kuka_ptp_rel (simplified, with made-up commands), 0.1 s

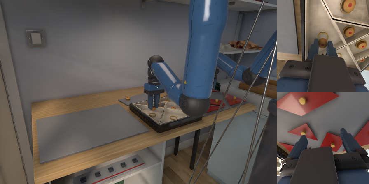R joints -2 18 91 0 -109 2, 540 -199 86, 0 0 -100, 0 -100 0, 94. L joints 4 -8 119 0 -111 10, 377 236 67, 0 0 -100, 24 -97 0, 25. Torso joints 734. Base. Camera -404 554 438, 90 -27 -33, -28 -96 3

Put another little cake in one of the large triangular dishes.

R: PTP_REL {A1 0.00, A2 0.04, A3 -0.08, A4 0.00, A5 0.03, A6 0.00}
L: PTP_REL {A1 -0.02, A2 -0.12, A3 -0.40, A4 0.00, A5 0.51, A6 0.02}
L: GRIP(24.8)
